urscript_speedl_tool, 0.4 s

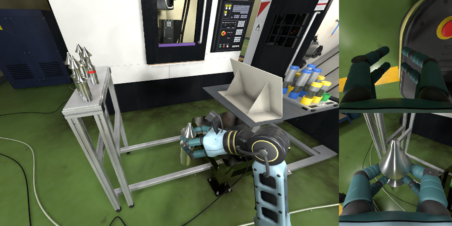R 64 331 325, -66 50 55, 64 0 77, 14, tips 19 -15 129, 19 15 129, -19 24 129, -19 -23 129. L -235 1020 -55, 0 100 0, 100 0 0, 22, tips 18 19 131, 19 -19 131, -19 -19 131, -19 19 131. Base. Head 0 34. Camera 1313, 0 57 82, 100 0 0

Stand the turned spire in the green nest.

speedl(in_tool([0.000, 0.000, -0.001, 0.00, 0.00, 0.00]), a=5) # right
rq_move(255) # right
set_thumb([0.000, 0.000, 0.000]) # right
set_index([0.000, 0.000, 0.000]) # right
set_middle([0.000, 0.000, 0.000]) # right
set_ring([0.000, 0.000, 0.002]) # right
speedl(in_tool([0.000, 0.000, 0.000, 0.00, 0.00, 0.00]), a=5) # left
rq_move(205) # left
set_thumb([0.000, 0.000, 0.000]) # left
set_index([0.000, 0.000, 0.000]) # left
set_middle([0.000, 0.000, 0.000]) # left
set_ring([0.000, 0.000, 0.000]) # left
set_base([0.085, -0.275, 0.001])
set_head([0.00, 0.00])
